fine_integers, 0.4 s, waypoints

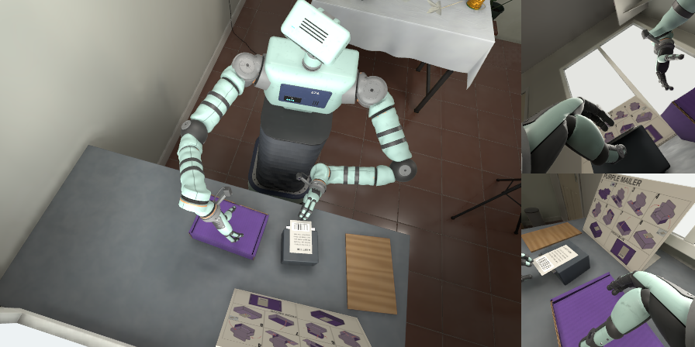R 639 -154 942, -48 36 -80, 85 40 -33, 79, tips 13 -7 104, 18 85 105, 4 85 105. L 552 63 879, 86 -33 -40, -44 -5 -90, 33, tips 13 -17 104, 18 -61 105, 3 -63 105. Base. Camera 904 -81 1863, -44 -3 -90, -17 98 6
63851,-15378,94175,-14375,-20465,-277,7916,1296,-668,10434,1771,8488,10516,391,8528,10498,55241,6311,87869,-14641,17207,-13018,3292,1304,-1663,10416,1779,-6133,10518,332,-6298,10479,0,0,0

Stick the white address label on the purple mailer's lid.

63842,-15373,94183,-14369,-20467,-285,7907,1312,-683,10431,1765,8483,10518,388,8511,10499,57732,6631,87763,-14653,17211,-13034,2254,1307,-2040,10417,1778,-5358,10519,334,-5673,10477,-6,-9,2
